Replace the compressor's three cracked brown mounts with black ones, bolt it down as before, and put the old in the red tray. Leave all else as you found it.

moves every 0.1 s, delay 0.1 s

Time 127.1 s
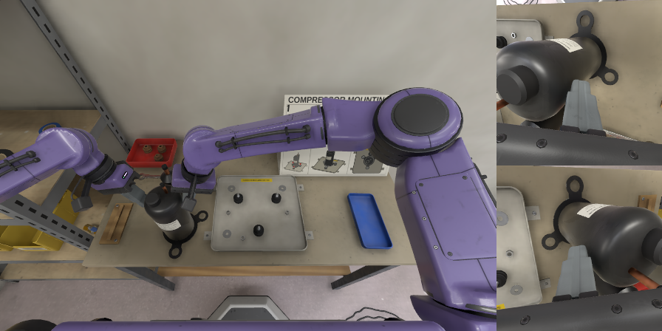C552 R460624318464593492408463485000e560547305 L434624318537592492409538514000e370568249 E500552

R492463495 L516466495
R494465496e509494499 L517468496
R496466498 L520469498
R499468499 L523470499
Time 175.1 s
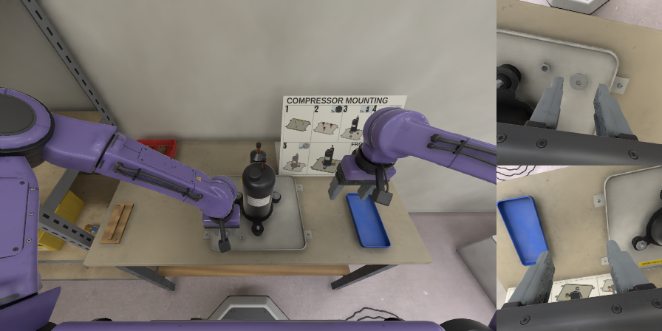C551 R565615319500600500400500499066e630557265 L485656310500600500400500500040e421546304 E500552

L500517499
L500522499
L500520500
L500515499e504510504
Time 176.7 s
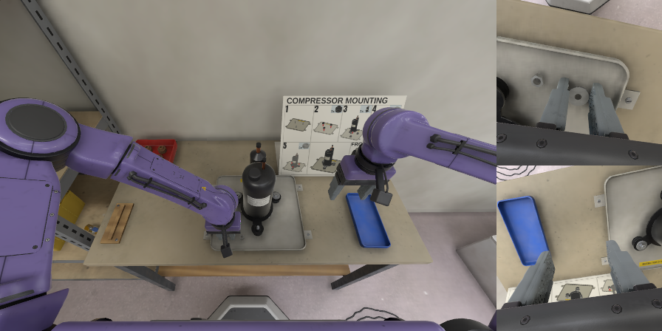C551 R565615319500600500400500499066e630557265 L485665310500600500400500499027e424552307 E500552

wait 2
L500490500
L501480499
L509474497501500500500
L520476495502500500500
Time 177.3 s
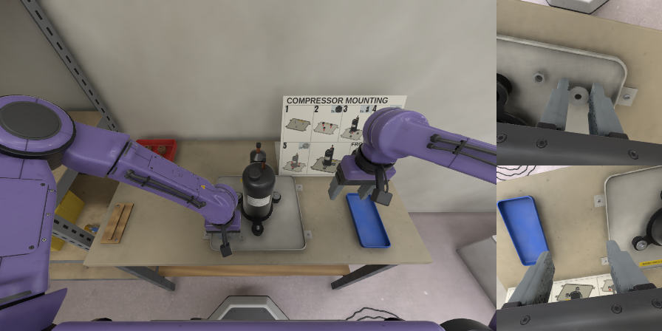C551 R565615319500600500400500499066e630557265 L485661310500600501400500500027e424548305 E500552

L536482495504500500500e529490502
L547487498505500500500e540495504
L548492503506500500500e542499504
L542494508505500500500e536501502
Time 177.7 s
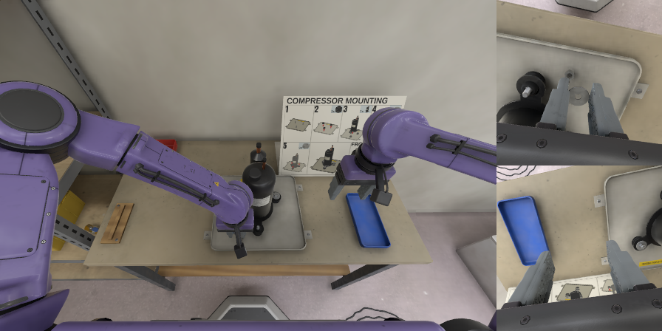C551 R565615319500600500400500499066e630557265 L498654309500600506400500499027e437545306 E500552

L531495510504500499500
L521497508503500499500
L511498505
hold
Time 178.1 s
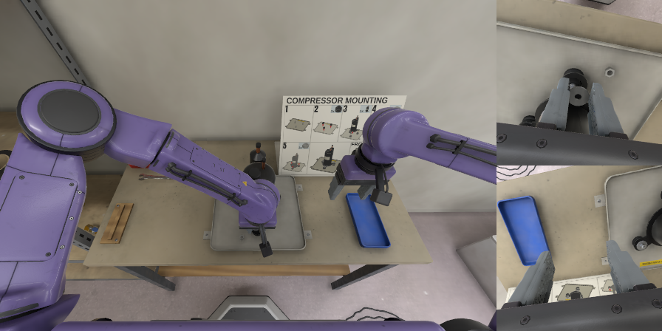C551 R565615319500600500400500499066e630557265 L509653312500599510400500499027e445545306 E500552

hold
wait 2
L500501500
L500503500
L500505500
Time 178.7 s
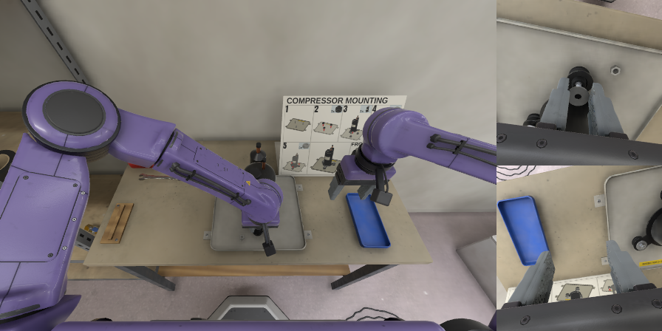C551 R565615319500600500400500499066e630557265 L510653312500599511400500499027e445545306 E500552

L500506500
L500506500
L500506500
L499506500
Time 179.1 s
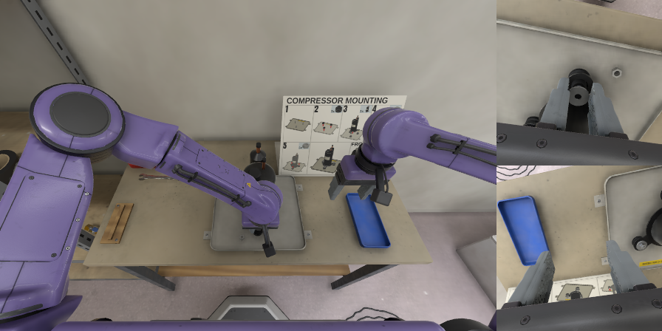C551 R565615319500600500400500499066e630557265 L510655312500599511400500499027e446546306 E500552

L499507499
L499507499
L500507500
L500505500
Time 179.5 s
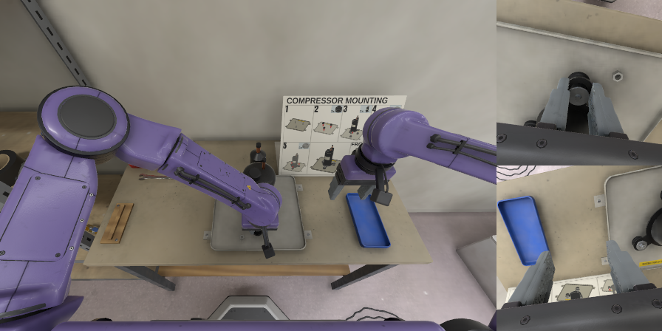C551 R565615319500600500400500499066e630557265 L510658312500599511400500499027e447548307 E500552

hold
hold
hold
L500500500499500500513
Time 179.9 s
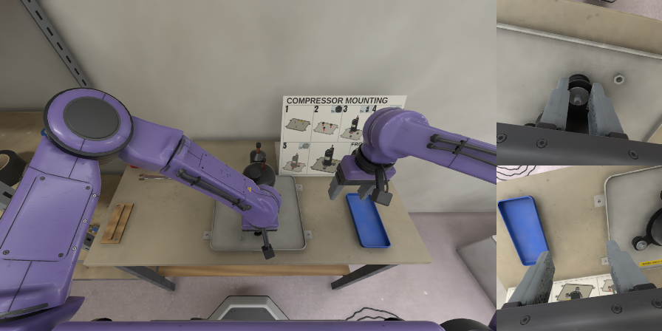C551 R565615319500600500400500499066e630557265 L510659312500599511400500499027e447548307 E500552

Le498503501
hold
hold
L498495499
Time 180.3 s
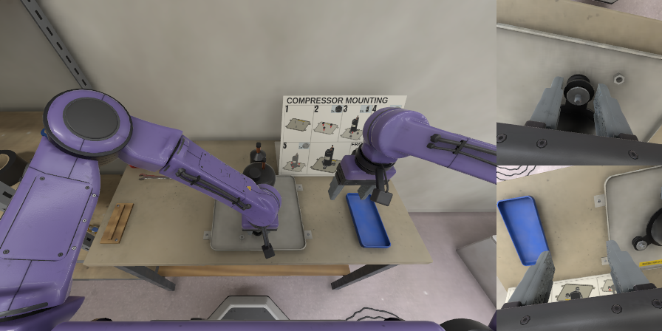C551 R565615319500600500400500499066e630557265 L510658312500600510400500499040e446549307 E500552

L495486497
L486484494498500500486e482489497
L474492489496500500500e473493498
L467500486495500501500e470498499
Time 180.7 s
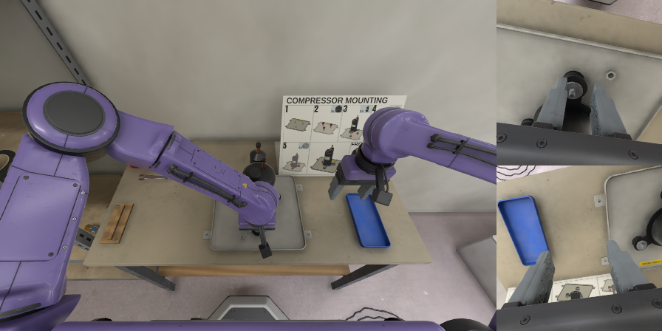C551 R565615319500600500400500499066e629557265 L505654310500600508400500499026e440545306 E500552

L470504487495500501500e476499499
L481503491e484500499
L491502496498500500500e493499499
Le497500500
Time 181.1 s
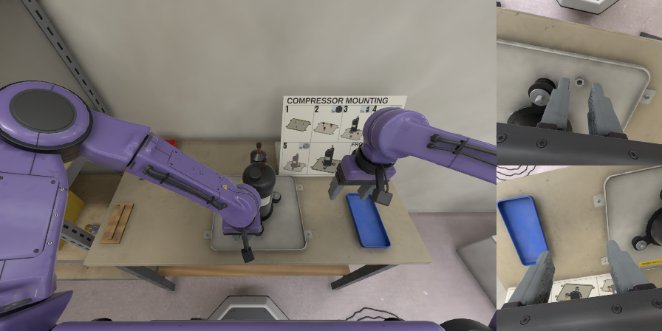C551 R565615319500600500400500499066e630557265 L497655306500600504400500500026e434545306 E500552

hold
hold
hold
L501507500500492500495
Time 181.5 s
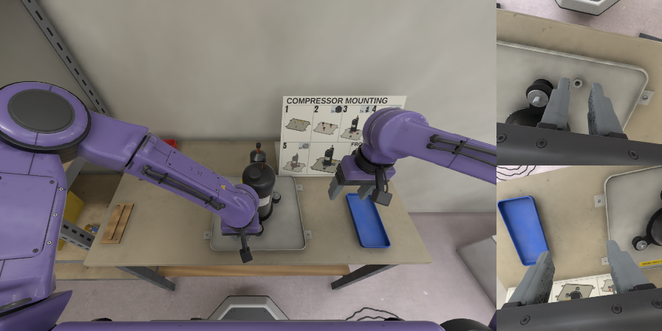C551 R565615319500600500400500499066e630557265 L497656306500600503400500499026e434545306 E500552

L502515500500483500500
L503520500500478500500e516508504
L502520501500479500500e513510504
L501516501501486500500
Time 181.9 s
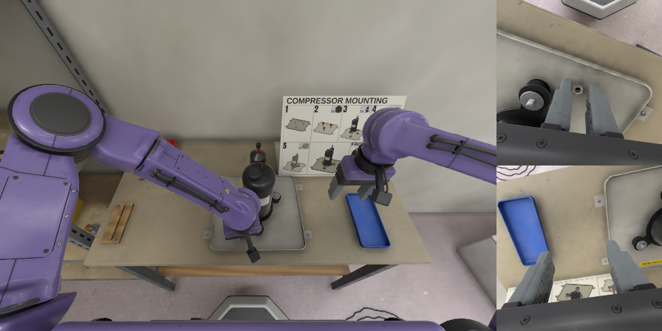C551 R565615319500600500400500499066e629557265 L498662307499600503403500476021e438548307 E500552

L500512500500493500496
hold
L500502500500500500497
hold
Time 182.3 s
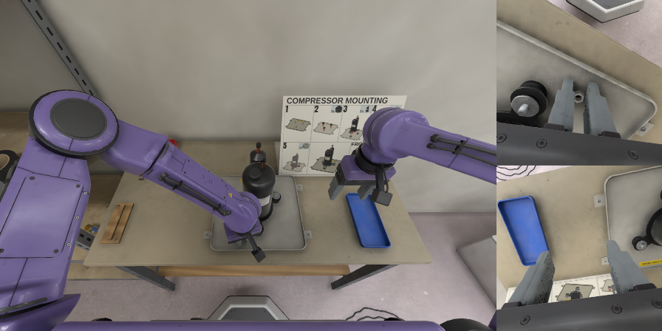C551 R565615319500600500400500499066e630557265 L498665307499600503405500470014e440549308 E500552

L500500500500500500497
hold
L500500500500500500496
hold
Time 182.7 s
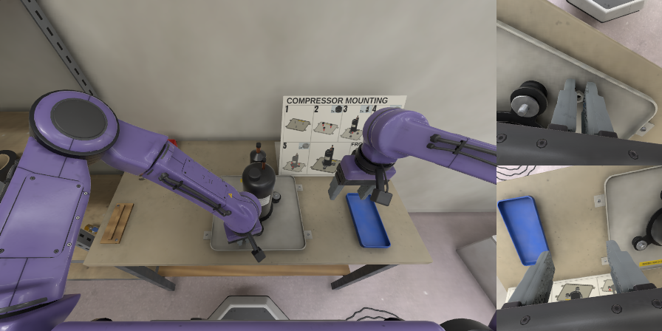C551 R565615319500600500400500499066e630557265 L498665307499600503405500470012e440549308 E500552

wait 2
L500488499
L501478499500501500500
L509473498502505500500
L518477498503510500500e505490496
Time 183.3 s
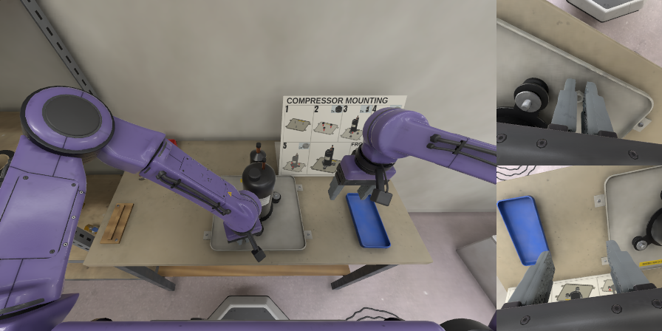C551 R565615319500600500400500499066e630557265 L498660307499600503404500471012e439545306 E500552

L526483504504516500500
L527489512504519501500
L522494516503517501500
L515496516503513500500
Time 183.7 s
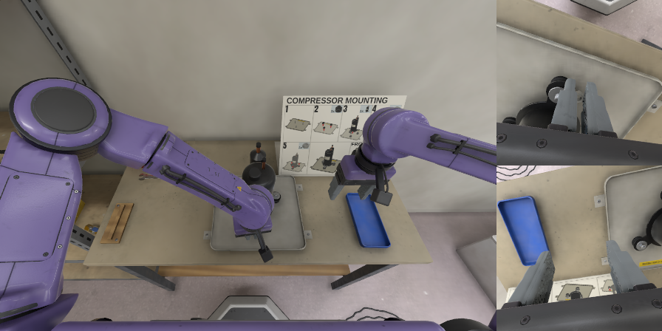C551 R565615319500600500400500499066e630557265 L507654309499600508400500491012e444545306 E500552

L508498510502507500500
L503499505
hold
hold
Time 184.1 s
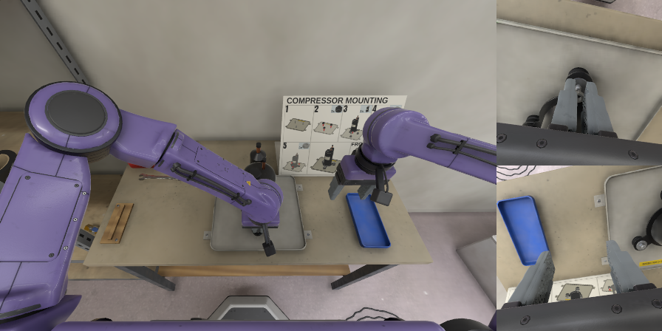C551 R565615319500600500400500499066e630557265 L510653312500599510400500500012e445545306 E500552

hold
L500501500
L500503500
L500504499
L500505499
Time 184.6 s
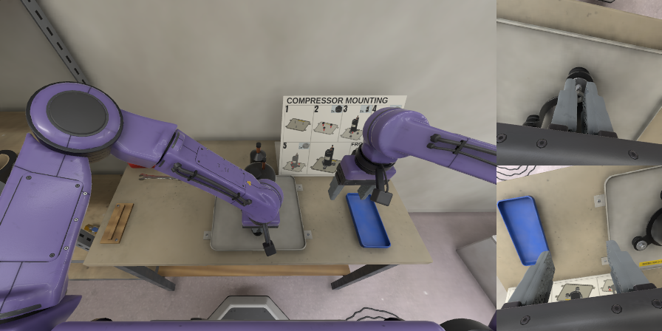C551 R565615319500600500400500499066e630557265 L510654312500599510400500499012e446546306 E500552

L500505500500500499500e498506502
L500505500
L499504500
hold
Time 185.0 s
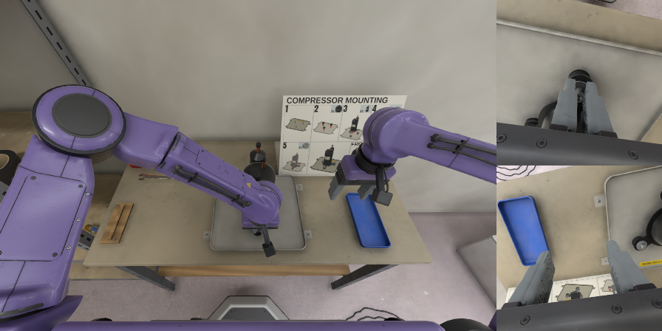C551 R565615319500600500400500499066e630557265 L510655312500599510400500499012e445547307 E500552

hold
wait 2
L500500500500500500514
hold
hold
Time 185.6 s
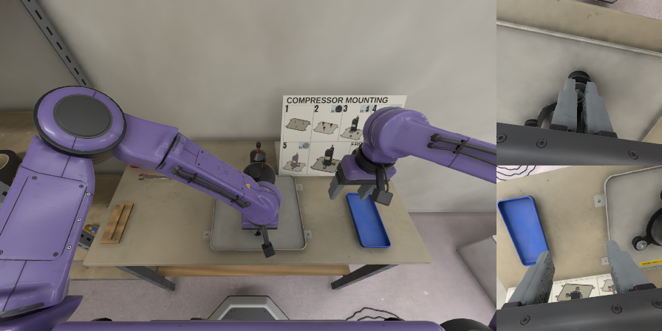C551 R565615319500600500400500499066e630557265 L510656312501599510400501500012e445547307 E500552

hold
hold
hold
L500496499500501500500
L500488499501504501500
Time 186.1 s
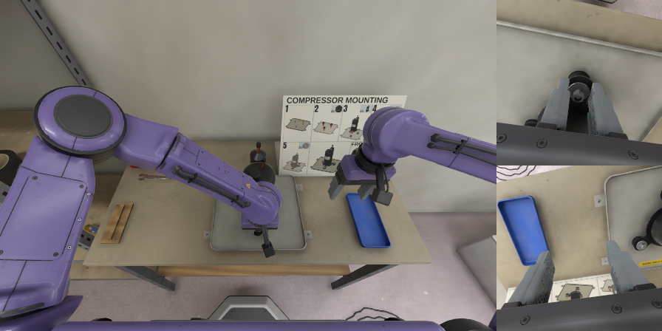C551 R565615319500600500400500499066e630557265 L510656312500599510400501499026e445547307 E500552

L501484497503514502474
L502487494505528504500e499494498
L503493492506540506500e501500500
L504499492507545508500e504504502
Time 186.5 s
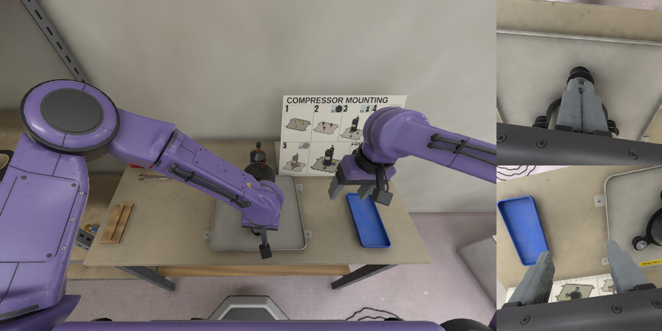C551 R565615319500600500400500499066e630557265 L510651311500599515403497523000e444545306 E500552

L504502494506547509500e506505502
L504505496506547510500e507506502
L504506498504547511500e505509503
L504508499504547511500e505511503
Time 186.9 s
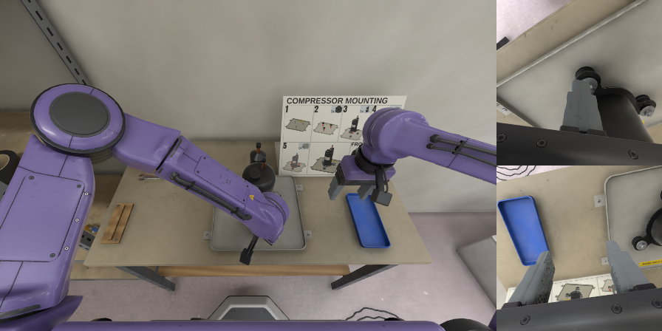C551 R565615319500600500400500499066e630557265 L512652309500597522434483573000e447548307 E500552

L503508501503546511500e503511503
L503510502502545511500e504512503
L502508505501536509500e501510503
L501504508501520506500e500506502
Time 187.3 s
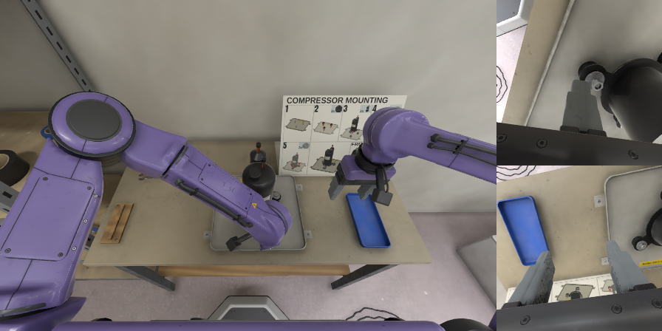C551 R565615319500600500400500499066e630557265 L513655309500597525488475596000e448551308 E500552

L493501508500507502500e493502501
L480501505e481499501
L474501502
L479501499
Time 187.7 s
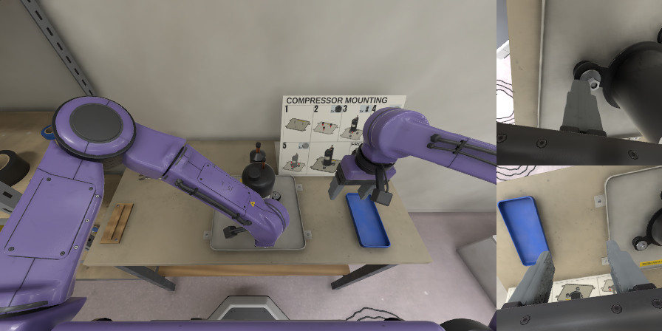C551 R565615319500600500400500499066e629557266 L509656311500597525500475597000e442552309 E500552

L497500496501499500500
L518500496
L526499500
L518499505
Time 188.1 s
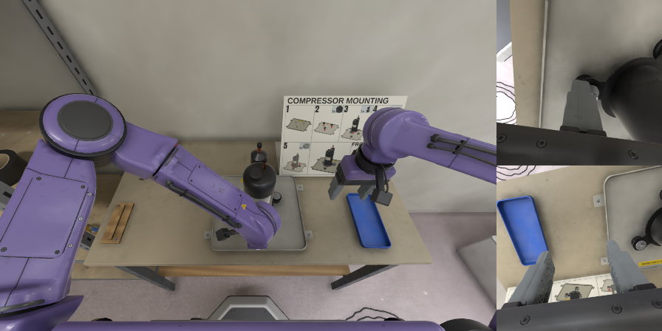C551 R565615319500600500400500499066e630557265 L511656309500597526500474597000e447551308 E500552

L499500508e496502501
L479501506e481500501
L472501502e477499501
L479501498e486497500
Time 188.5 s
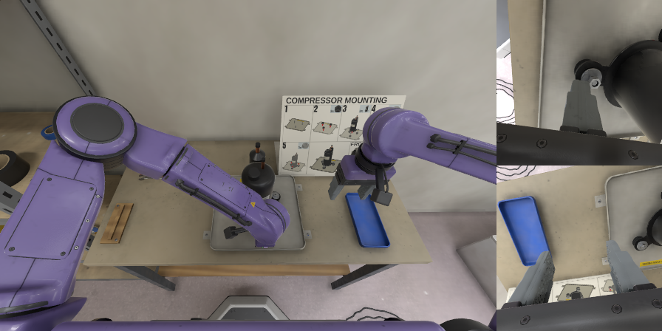C551 R565615319500600500400500499066e629557266 L510656311500597525500475597000e442552309 E500552

L498501496
L519500497
L525499500
L517499505
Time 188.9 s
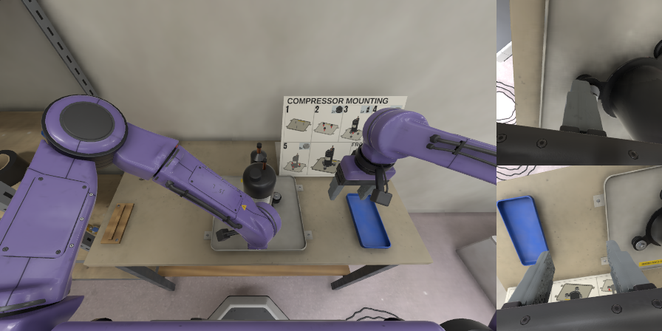C551 R565615319500600500400500499066e630557265 L511657309500597526500474597000e447552308 E500552

L498500507
L479501506e481499501
L473501502e479497500
L479501498e485498500
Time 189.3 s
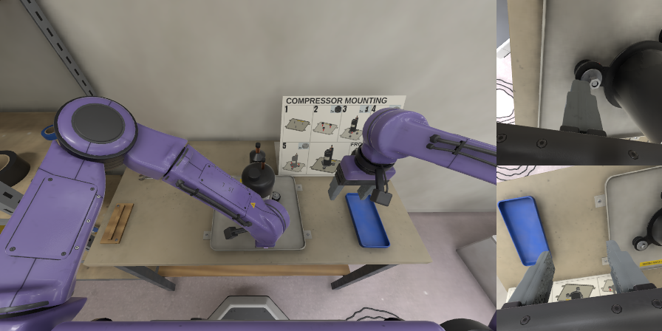C551 R565615319500600500400500499066e629557266 L510657311500597525500475597000e443552309 E500552

L498500497
L518500497
L525499500
L517499505
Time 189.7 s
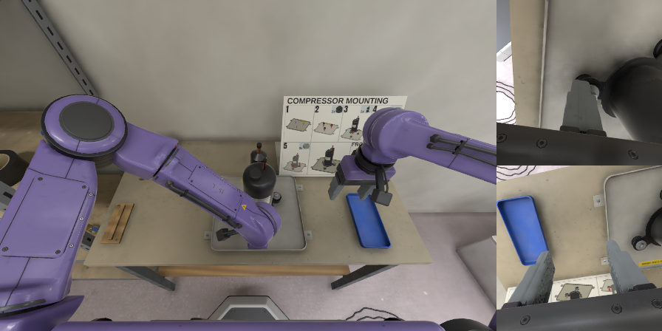C551 R565615319500600500400500499066e630557265 L511657309500597526500474597000e447552308 E500552

L498500507
L479501505e481500501
L473502501
L479501499
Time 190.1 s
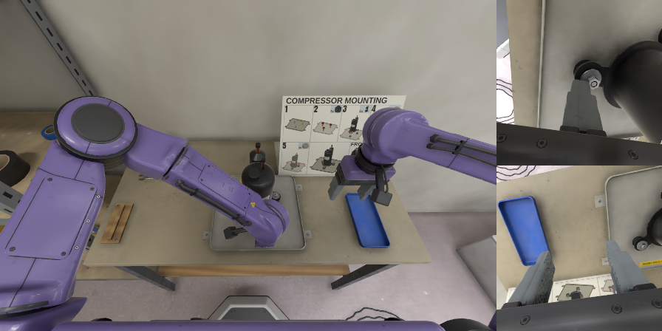C551 R565615319500600500400500499066e629557266 L510657311500597525500475597000e442552309 E500552

L498501496
L518500496
L525499500
L518499505
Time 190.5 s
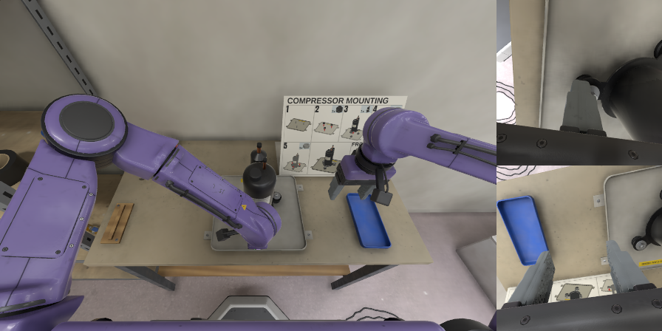C551 R565615319500600500400500499066e630557265 L511657309500597526500474597000e447552308 E500552

L499500508e496502501
L479501506e481500501
L472501502e476498501
L479501498
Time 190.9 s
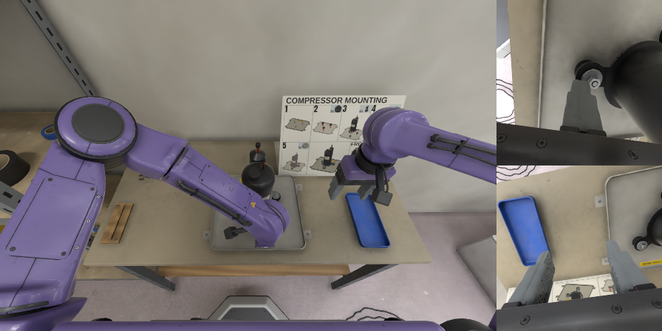C551 R565615319500600500400500499066e629557266 L510657311500597525500475597000e443552309 E500552

L498501496
L519500496
L526499500
L518499505
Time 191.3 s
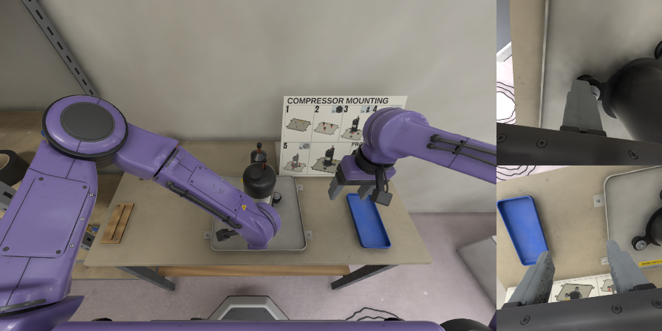C551 R565615319500600500400500499066e630557265 L511657309500597526500474597000e447552308 E500552

L498500508
L479501506e480499501
L472501502e476498501
L479501498
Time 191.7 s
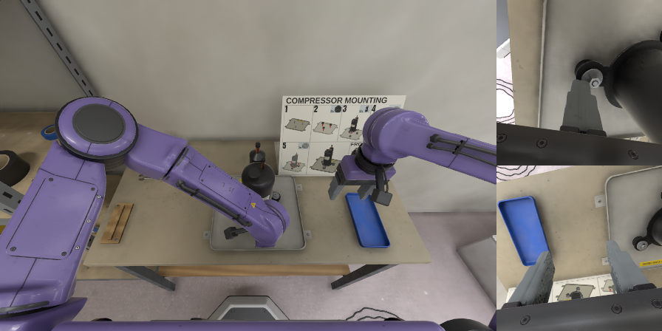C551 R565615319500600500400500499066e629557266 L510657311500597525500475597000e442552309 E500552

L498501497
L518500497
L525499497
L518499498
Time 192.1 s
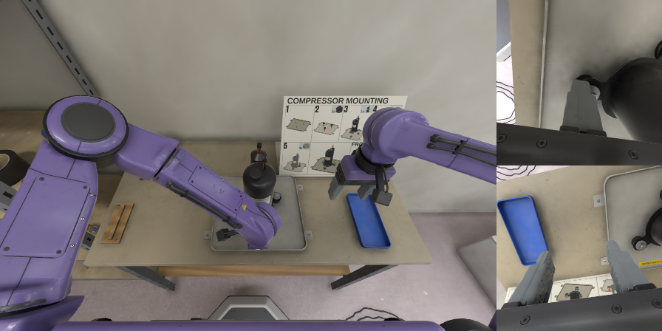C551 R565615319500600500400500499066e630557265 L511657309500597526500474597000e447552308 E500552

hold
hold
hold
hold
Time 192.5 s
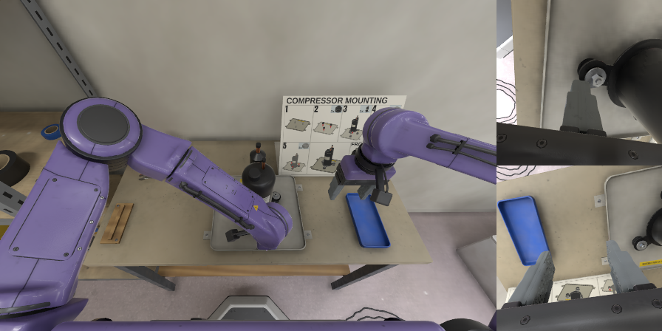C551 R565615319500600500400500499066e630557265 L514657309500597526499474597000e449553308 E500552

L500500504
L497500508
L485500508e485501501
L475501504e477498501
